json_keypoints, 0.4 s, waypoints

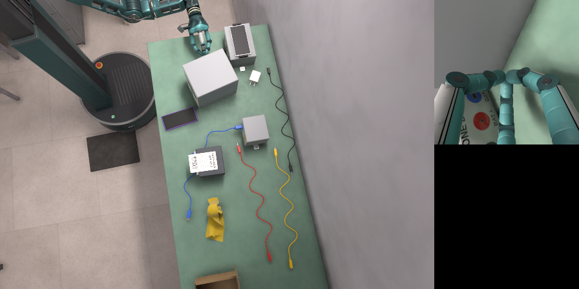R 554 -272 51, -5 -83 -55, 3 55 -83, 1, tips 0 -11 148, 7 4 150, -7 4 150. Base. Camera 403 -928 1253, 6 19 -98, 95 -32 0
{"arm": {"points": [559.6, -172.4, 116.7, 553.3, -278.1, 59.3, 553.9, -266.7, 42.0], "thumb": [0.0, -10.6, 147.7], "index": [6.7, 3.8, 149.7], "middle": [-6.8, 3.9, 149.9]}, "base": [0.0, 0.0, 0.000]}

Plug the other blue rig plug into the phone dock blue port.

{"arm": {"points": [543.1, -215.3, 116.1, 528.1, -328.7, 71.7, 531.7, -300.2, 28.2], "thumb": [0.0, 21.0, 124.0], "index": [-30.0, -17.0, 105.0], "middle": [29.9, -16.9, 104.3]}, "base": [3.5, 1.2, 0.068]}
